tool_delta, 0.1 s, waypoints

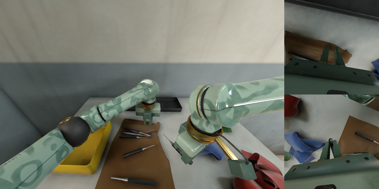R 142 322 150, 0 100 0, -87 0 -50, 12. L 30 389 350, 2 100 7, 100 -2 -9, 18. Base. Head 0 32. Camera 1243, 0 52 85, 100 0 0

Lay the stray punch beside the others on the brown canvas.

R499500500500500502490 L500500502499501499499 B500500500 E499500
